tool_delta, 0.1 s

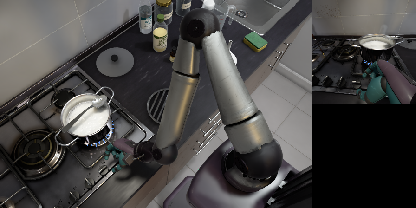R -149 869 284, -51 79 -35, -56 0 83, 22, tips 15 21 124, 15 72 125, 6 43 74, -10 40 66, -21 39 60. Camera 935, 1 86 51, 100 -1 0

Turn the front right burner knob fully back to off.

R500507518499501501493t500505500i500497500m500500500r500500500l500500500
